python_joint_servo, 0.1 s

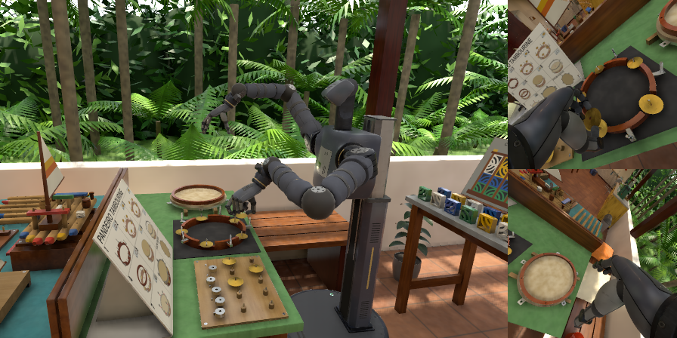R joints -20 133 33 99 110 -58 35, 549 -308 328, 0 0 -100, 100 0 0, 96, tips 15 -12 123, 21 106 124, 4 106 125, -13 107 122, -28 104 102. L joints 76 46 -80 128 44 -94 86, 485 148 83, 2 1 -100, -99 -14 -3, 22, tips 17 -21 106, 17 -72 108, 6 -44 67, -10 -41 60, -21 -40 54. Torso joints 610. Base. Camera 652 1300 581, -17 -95 -26, -99 17 4
right.servo_j([-0.354, 2.318, 0.582, 1.730, 1.916, -1.005, 0.613])
right.gripper.move(0.096)
right.move_thumb(0.015, -0.012, 0.123)
right.move_index(0.021, 0.106, 0.124)
right.move_middle(0.004, 0.106, 0.125)
right.move_ring(-0.013, 0.107, 0.122)
right.move_little(-0.028, 0.104, 0.102)
left.servo_j([1.324, 0.801, -1.396, 2.241, 0.760, -1.648, 1.496])
left.gripper.move(0.022)
left.move_thumb(0.017, -0.021, 0.106)
left.move_index(0.017, -0.072, 0.108)
left.move_middle(0.006, -0.044, 0.067)
left.move_ring(-0.010, -0.041, 0.060)
left.move_little(-0.021, -0.040, 0.054)
torso.move(0.610)
base.move(0.000, 0.000, 0.000)

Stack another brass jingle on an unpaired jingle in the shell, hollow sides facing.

right.servo_j([-0.353, 2.317, 0.582, 1.731, 1.916, -1.005, 0.612])
left.servo_j([1.324, 0.611, -1.404, 2.163, 0.737, -1.735, 1.561])
left.gripper.move(0.007)
left.move_thumb(0.017, -0.023, 0.105)
left.move_index(0.017, -0.068, 0.107)
left.move_ring(-0.010, -0.040, 0.061)
